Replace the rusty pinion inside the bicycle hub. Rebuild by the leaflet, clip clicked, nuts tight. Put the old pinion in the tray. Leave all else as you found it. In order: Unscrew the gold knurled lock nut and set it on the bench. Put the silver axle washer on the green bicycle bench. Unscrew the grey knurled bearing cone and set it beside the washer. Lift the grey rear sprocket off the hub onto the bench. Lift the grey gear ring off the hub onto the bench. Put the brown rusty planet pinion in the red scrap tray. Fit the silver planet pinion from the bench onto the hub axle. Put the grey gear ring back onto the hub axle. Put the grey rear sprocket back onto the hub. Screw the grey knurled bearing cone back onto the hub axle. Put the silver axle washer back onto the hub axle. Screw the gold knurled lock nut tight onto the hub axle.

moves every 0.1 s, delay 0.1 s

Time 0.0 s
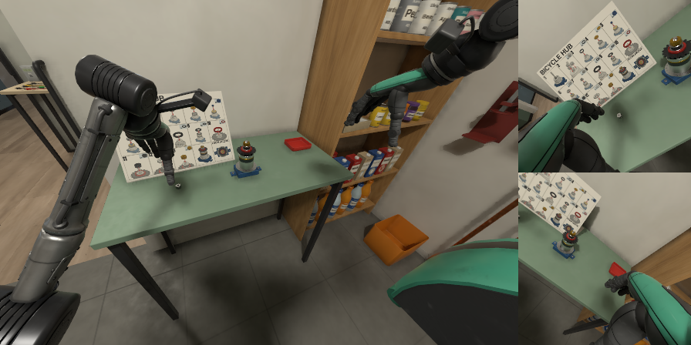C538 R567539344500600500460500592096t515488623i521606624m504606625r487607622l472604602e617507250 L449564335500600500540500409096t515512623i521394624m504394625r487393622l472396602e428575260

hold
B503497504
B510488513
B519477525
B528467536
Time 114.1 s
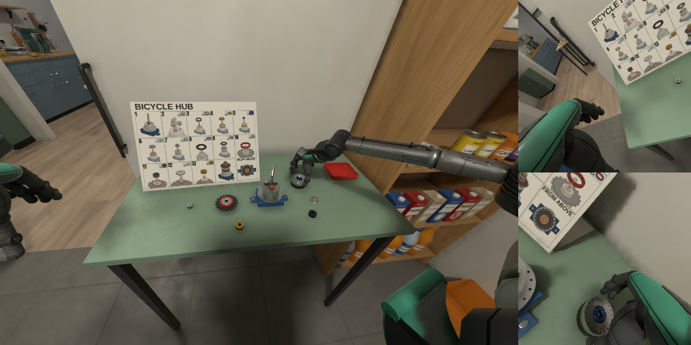C538 R545602379500600500466500594068t515505625i524588626m506589625r490540558l478541552e607535293 L411565294500600500541500409096t515512623i521394624m504394625r487393622l472396602e379559210

R500487500
Rr500500502l500500503
Rr500500502l500500502
Rr500500502
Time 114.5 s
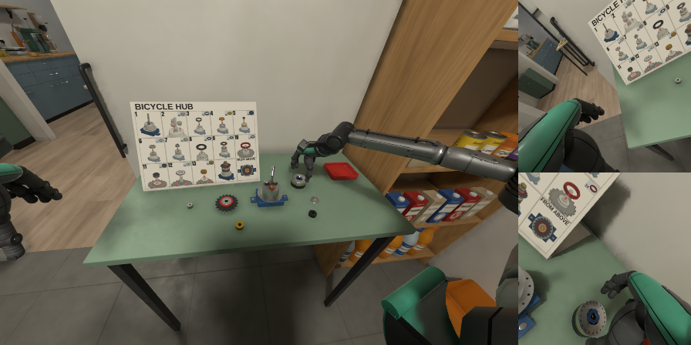C538 R545598379500600500466500594071t515504625i524589626m506590625r490540563l478540558e607535292 L411565294500600500541500409096t515512623i521394624m504394625r487393622l472396602e380559210

Rr500500502
Rt500499500i499503500m500494499
Rt500494500i496508500m499478491
Rt500488499i493513499m499459469r500500501
Rt500487498i493512498m501464456
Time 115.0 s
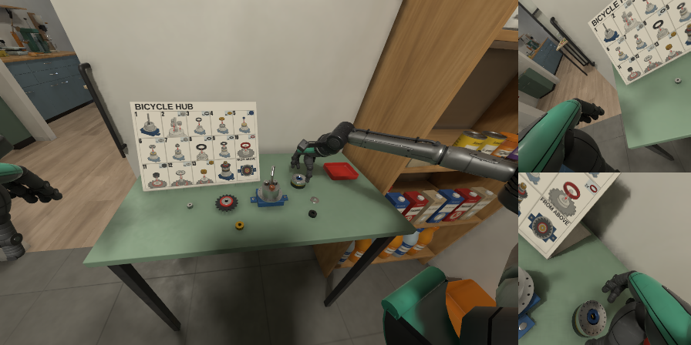C538 R545598379500600500466500594069t515500625i521595626m505572619r490540565l478540559e607535292 L411565294500600500541500409096t515512623i521394624m504394625r487393622l472396602e380559210

Rt500490498i495507498m501481463r500500501l501500501
Rt500495499
Rm500499494
Ri500501500m500500498
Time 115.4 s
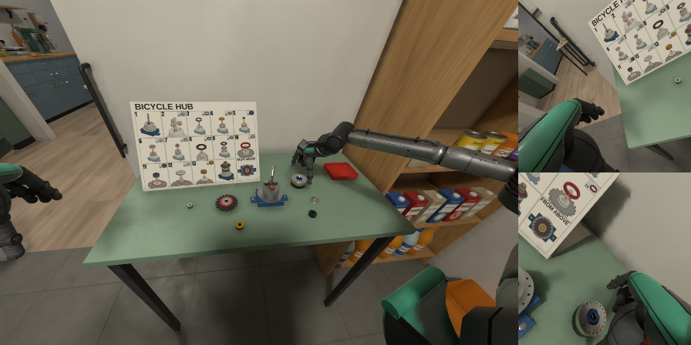C538 R545598379500600500466500594072t515488623i515605624m506544576r490540566l479539560e607535292 L411565294500600500541500409096t515512623i521394624m504394625r487393622l472396602e380559210

hold
hold
hold
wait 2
R499488499500508500500t500510502i500496502
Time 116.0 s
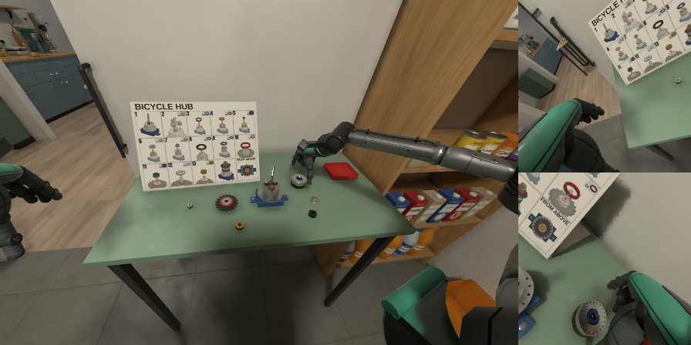C538 R545598379500600500466500594072t515488623i515606624m506544575r490540566l479539560e607535292 L411565294500600500541500409096t515512623i521394624m504394625r487393622l472396602e380559210

R497475497500516500500t500516502i500490502
R492461491500520500500t500516501i500488501
R487456484500520500500t500512500i500491500e496487503 Le500500501
R480457477500521500500t500511500i500494499
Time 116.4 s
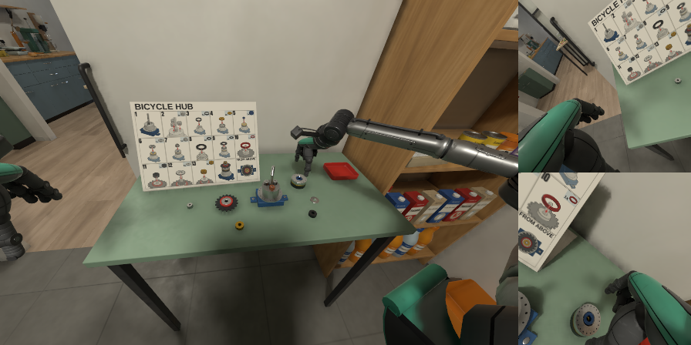C538 R543587377499600500487500599049t515504625i515593627m506544575r490540566l479539560e607534292 L411565294500600499541500409096t515512623i521394624m504394625r487393622l472396602e379559210

R475462472500521499500t500513500i500492499
R470469467499521499500t500514500i500490500
R467475464499520499500i500489500
R465483461499520499500t500508500i500488500
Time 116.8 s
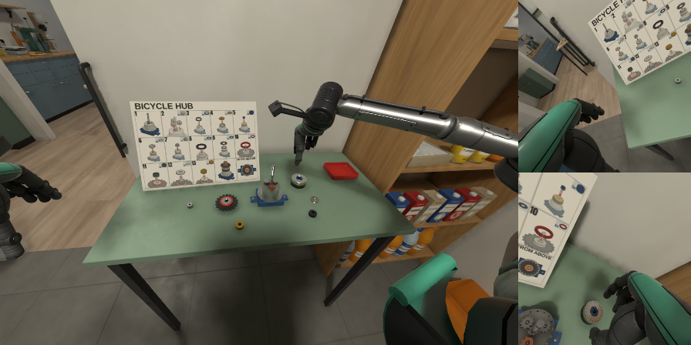C538 R533572365499600500516500599029t515520625i515582626m506544575r490540566l479539560e604527295 L411564294500600499541500409096t515512623i521394624m504394625r487393622l472396602e379558210

R464489460499520499500t500503500i500488500
R467500463499521500500t500502500i500493500e465479521
R472509469499522500500t500503500i500494500
R483509481499529500500t500503499i500496499m500500499
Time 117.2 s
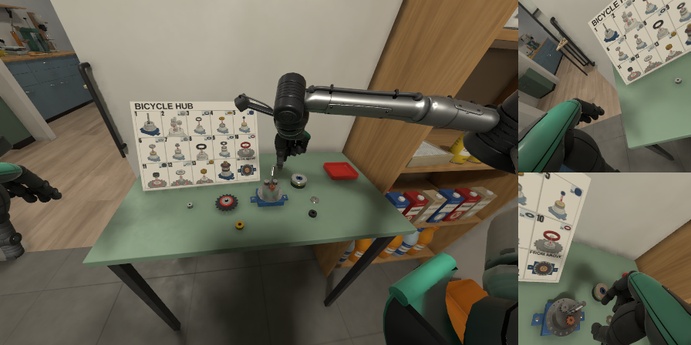C538 R519569350499600500544500590017t515525625i515570626m506544574r490540566l479539560e593520303 L411564294500600499541500409096t515512623i521394624m504394625r487393622l472396602e380558210

R493504492499537499500t501511497i501489497m500500497r500500498l500500498e461485516
R498501499499542499500t500503499i500496499m500499500r499500500l500499500e461476510
R499499500500543500500t501508498i501492498m500500499r500500498l500500499e462476506
R500499500500543500500t501512497i502488497m500500497r500500497l500500497e465481504
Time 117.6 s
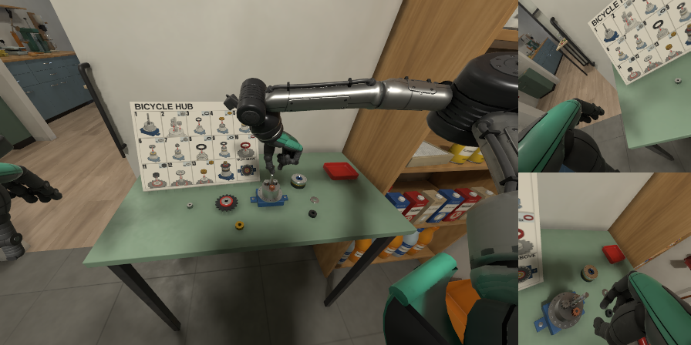C538 R516572347500600500583500557006t515532623i516562624m506543573r490540565l479539559e577513309 L411565294500600499541500409096t515512623i521394624m504394625r487393622l472396602e379559210

R500503500499540500500t499494502i499505502m500501501r500500501l500500501e469486503
R500517501499526500500t499490503l500500502e477493503
R500533501500511500500r500500502l500500502e487504505
R501537501m500500501e494511506
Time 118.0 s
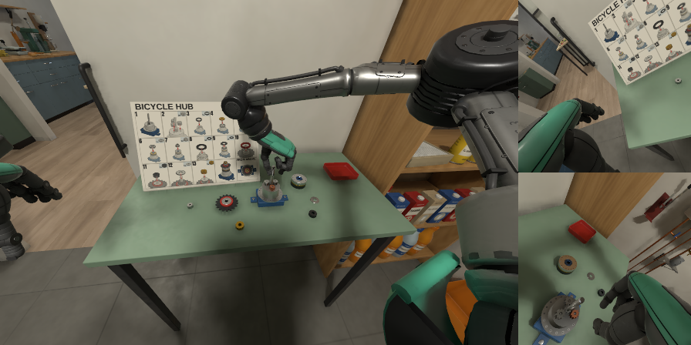C538 R516576347500600500599500514010t515529624i516565625m506544574r490540566l479539559e566507311 L411565294500600500541500409096t515512623i521394624m504394625r487393622l472396602e380558210

R501530501
R501518500
hold
hold
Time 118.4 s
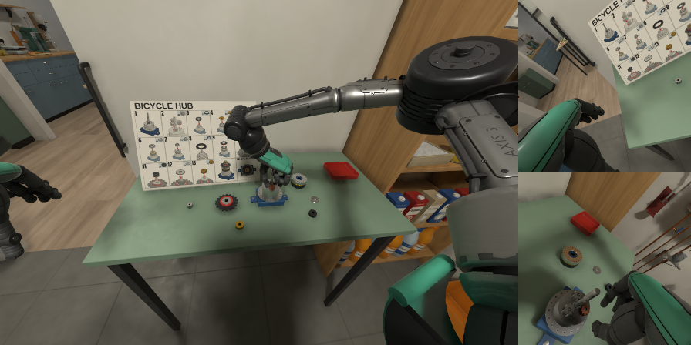C538 R516586347500600500599500513013t515527625i515566626m506544574r490540566l478539559e563510313 L411564294500600499541500409096t515512623i521394624m504394625r487393622l472396602e380558210

hold
hold
R499502507
R498504513
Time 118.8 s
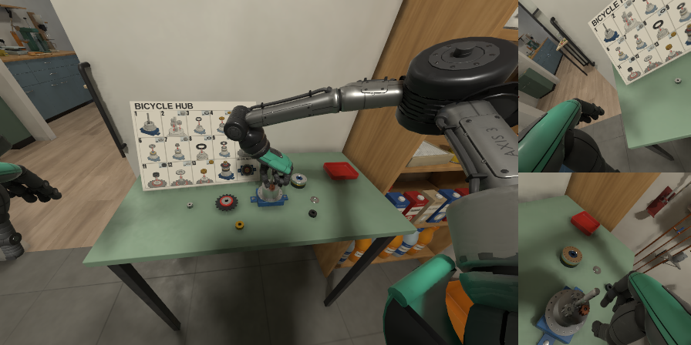C538 R516586348500600500599500513013t515527625i515566626m506544574r490540566l478539559e563511313 L411564294500600500541500409096t515512623i521394624m504394625r487393622l472396602e379558210

R499509513
R499513509
R500514505
R500511502
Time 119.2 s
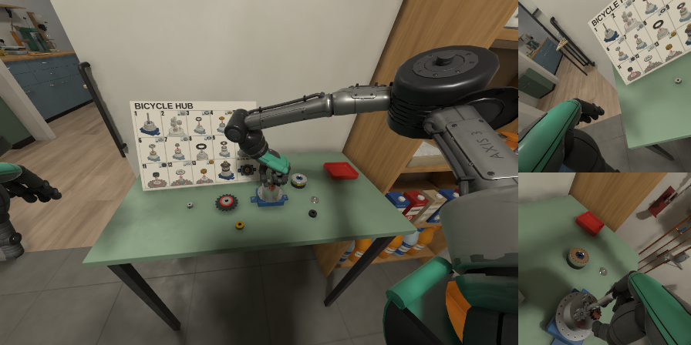C538 R515590352500600500599500513013t515527625i515566626m506544574r490540566l478539559e561513314 L411564294500600499541500409096t515512623i521394624m504394625r487393622l472396602e380558210

R500506500
hold
Ri500501500
hold
Rt500505500i500496500
Rt500506500i500494500
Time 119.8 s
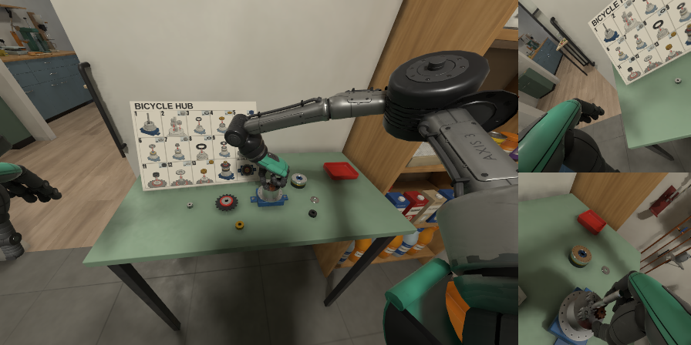C538 R515593352500600500599500514013t515527625i515566626m506544574r490540566l478539559e561514315 L411564294500600500541500409096t515512623i521394624m504394625r487393622l472396602e380558210

Rt500506500i500494500
Rt500505500i501493500
Rt500503499i501495499
Rt501508497i502490496m500500498r500501499l501500499
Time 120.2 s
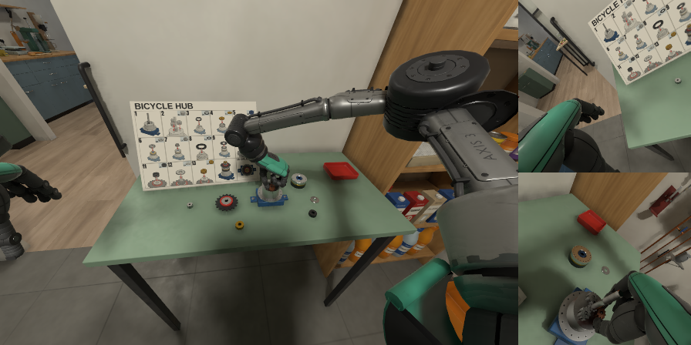C538 R515592353500600500599500514006t515532625i515562627m506544574r490540566l478539559e561514315 L411564294500600500541500409096t515512623i521394624m504394625r487393622l472396602e379558210

Rt501514495i502485494m500500497r500500497l501500497
Rt501515495m500500497r500500497
Rm500500497r500500497l501500497
R500498500t501513496m500500497r500500497
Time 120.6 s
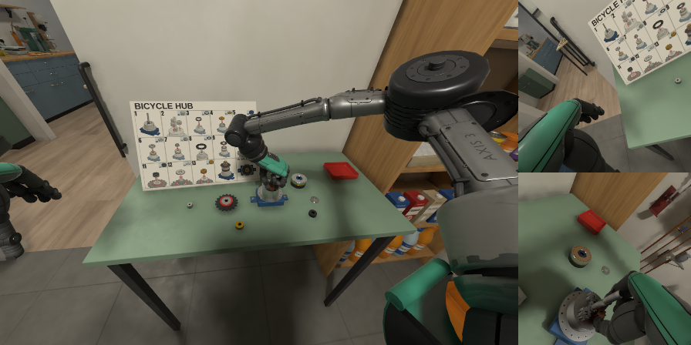C538 R515593352500600500599500514004t515534624i515561625m506544571r490540563l479539557e561514315 L411564294500600499541500409096t515512623i521394624m504394625r487393622l472396602e379558210

R500495500m500500497r500500497l500500498
R500491500m500500497r500500497l500500498
R500488499
R500484497m500500497r500501498l500501498
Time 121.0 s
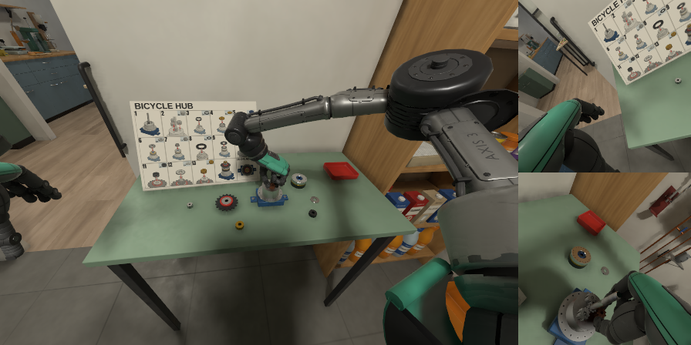C538 R516591352500600500599500513004t515534624i515561625m507544568r490540560l479539554e561514314 L411564294500600499541500409096t515512623i521394624m504394625r487393622l472396602e380558210

R501480495e503488495
R501474494m500500497r500501498l500501498
R501468494
R501466495
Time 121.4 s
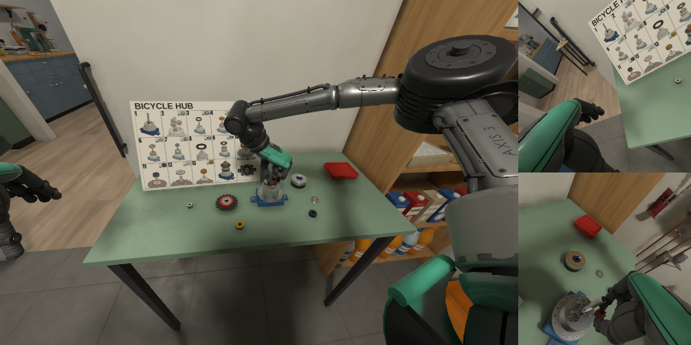C538 R516583351500600500599500514004t516534624i515561625m507544565r490541558l479540552e563510313 L411564294500600499541500409096t515512623i521394624m504394625r487393622l472396602e380558210

R503467499m500501499r499501499l500501499
R517476509499499499500
R533486520500497499500e523498493
R545496528500496500500r500502500e531503492
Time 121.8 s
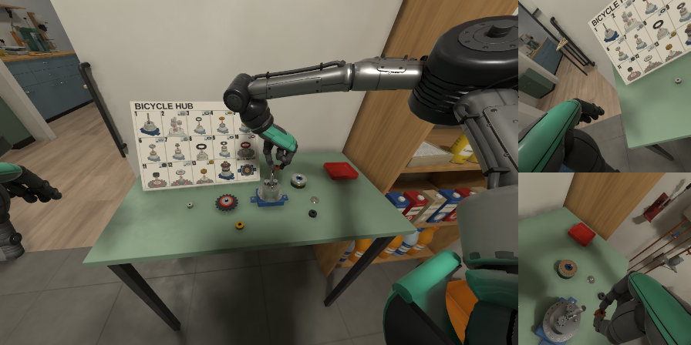C538 R518570351500600500599500514005t516534624i515561625m507545563r490542556l478542551e566506310 L411564294500600500541500409096t515512623i521394624m504394625r487393622l472396602e380558210

R548502530500496500500e530506492
R549507531500496500500e528509493
R548509531500496500500
R548510531501496500500
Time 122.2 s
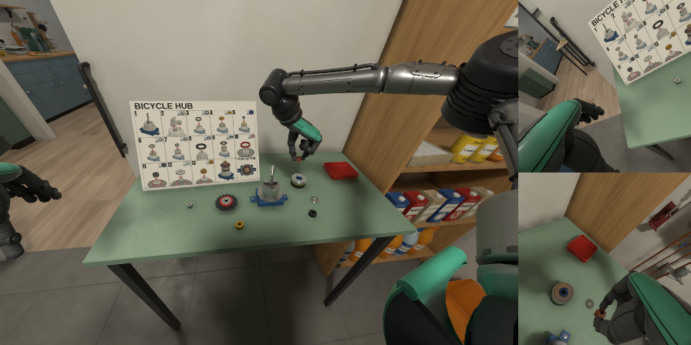C538 R537570363500600499598500520005t516534624i515561625m507545563r490543556l478542551e578508307 L411564294500600499541500409096t515512623i521394624m504394625r487393622l472396602e379558210

R549512531501496499500e523518495
R549513531501495499500e522525497
R548515531501495500500e520526497
R548517530501496500500e516523497
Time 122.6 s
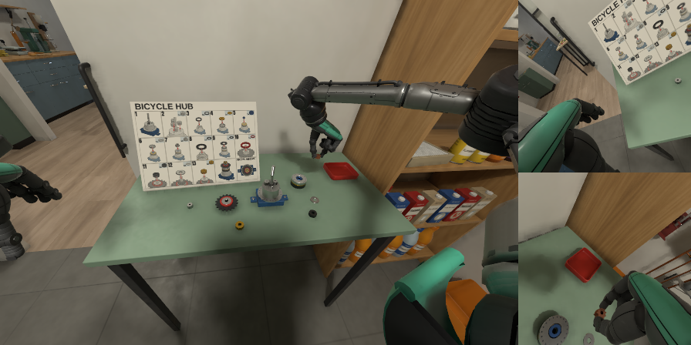C538 R557575375500600499597500526005t516534624i515561625m507545563r490543556l478542551e588515305 L411565294500600500541500409096t515512623i521394624m504394625r487393622l472396602e379559210

R547518530501496500500e512521498
R547520530501496500500e508520500
R546523529501496500500
R543528527501496499500
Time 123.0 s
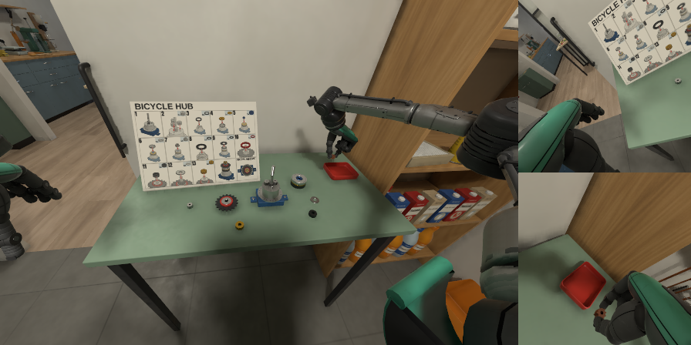C538 R579583389499600499595501532005t516534624i515561625m507545563r490543556l478542551e593526305 L411564294500600500541500409096t515512623i521394624m504394625r487393622l472396602e379559210

R537531525501496499500
R526530518501496500500
R515526510502496500500
R506516504502497500500
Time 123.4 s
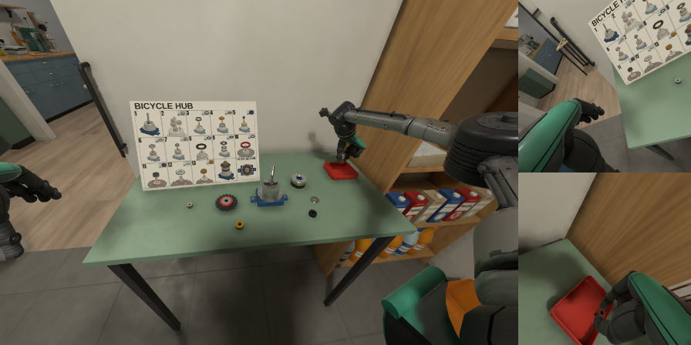C538 R592594396500600498593501536005t516534624i515561625m507545563r490543556l478542551e591530306 L411564294500600500541500409096t515512623i521394624m504394625r487393622l472396602e379558210

hold
hold
hold
hold
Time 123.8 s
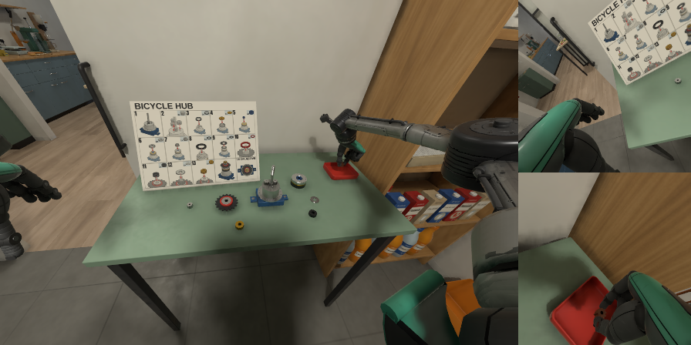C538 R593598397500600500592500539005t516534624i515561625m507545563r490543556l478542551e591531306 L411564294500600500541500409096t515512623i521394624m504394625r487393622l472396602e379558210

R501508501
R501517502
R501521501
R501519500
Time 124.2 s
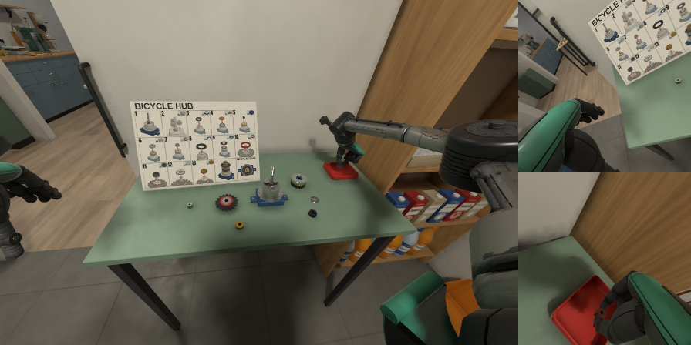C538 R593601398500600500592500539005t516534624i515561625m507545563r490543556l478542551e591532307 L411564294500600500541500409096t515512623i521394624m504394625r487393622l472396602e379558210

R500515499
R500511500
hold
R500501500
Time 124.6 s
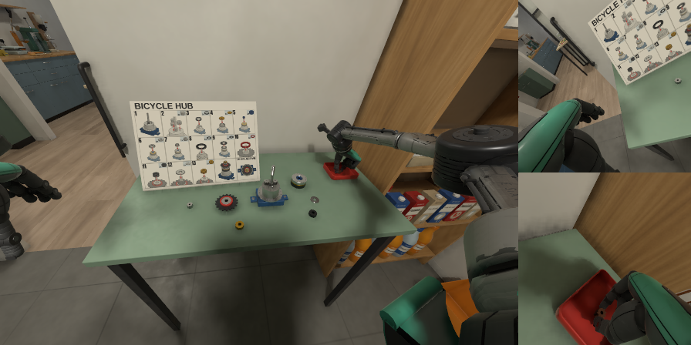C538 R594608398500600500592500539005t516534624i515561625m507545563r490543556l478542551e590535308 L411564294500600500541500409096t515512623i521394624m504394625r487393622l472396602e379558210

hold
hold
Rt500507498i501493498
R500500500499499500500t500501500i500500501
Rt500499500i500501500
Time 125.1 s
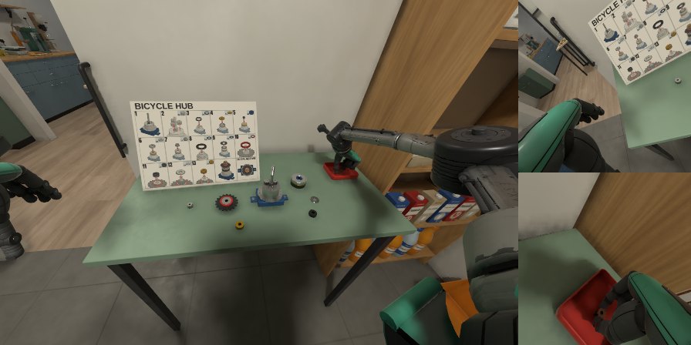C538 R594608398500600500592500539005t516533624i515561625m507545563r490543556l478542551e590535308 L411564294500600500541500409096t515512623i521394624m504394625r487393622l472396602e380558210

R500499500t500499500i500502500
R500497500t500498499i500502499
R500492500t500498500i500503500
R500482500t500497500i500503500
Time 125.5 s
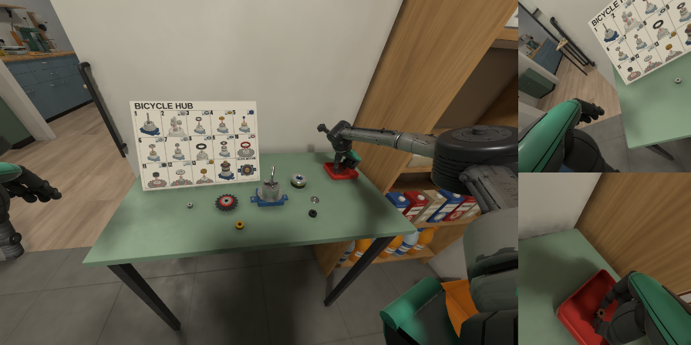C538 R593607398500600499592500539009t516530624i515564625m507545563r490543556l478542551e590534308 L411564294500600499541500409096t515512623i521394624m504394625r487393622l472396602e379558210

R499472499t500497500m500500503r500500503l500499501
R495462497500498500500i500502500m500498507r500498506l501498505
R488457495500497500500m500497506r500499503l500499504
R476456491500496500500m499499505r500498505l501499506
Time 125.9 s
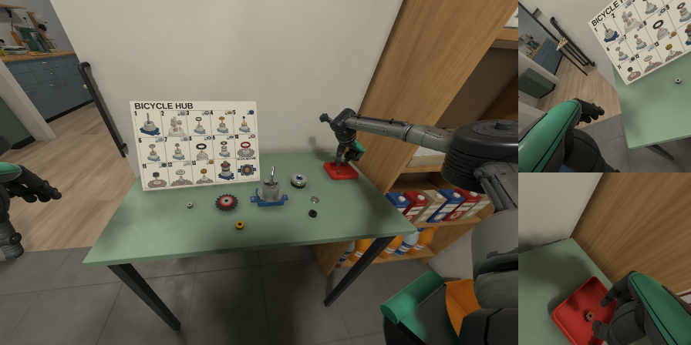C538 R592595397500600500591500541013t515527624i516566625m507544568r490542560l478540554e592532306 L411564294500600499541500409096t515512623i521394624m504394625r487393622l472396602e379558210

R466460487500496500500m499500505
R457466484500495500500m500501504r500498503l501499504
R453473482500496500500m500500502r500500502l500500502
R450478481499496500500m500500501r500500502e493489502
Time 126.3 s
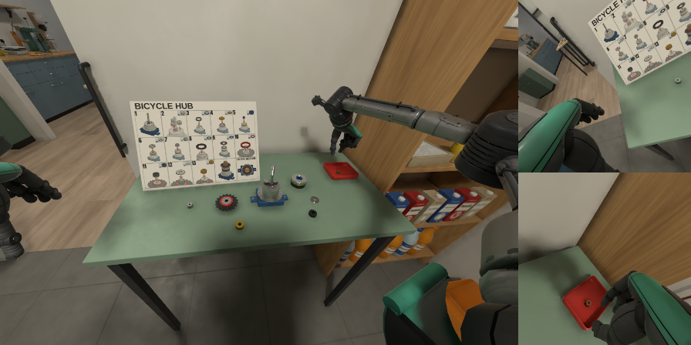C538 R578580392500600501589500546013t515527624i516567625m506543573r490540564l479539559e594527304 L411564294500600499541500409096t515512623i521394624m504394625r487393622l472396602e380558210

R449482481499496500500m500500501e489487505
R447485481499496500500
R447489480499496500500
R447491480499496500500
